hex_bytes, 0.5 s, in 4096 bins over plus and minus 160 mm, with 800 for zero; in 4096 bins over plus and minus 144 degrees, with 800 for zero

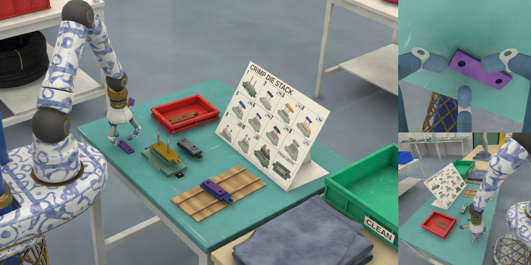R -272 1259 1871, 0 100 0, 59 0 -80, 42, tips 0 -29 132, 25 14 133, -25 14 133. Base. Camera 1279, 1 55 84, 100 -1 0

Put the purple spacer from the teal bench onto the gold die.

7F880D8A1800800800B4A800800800800800800800800800800800800
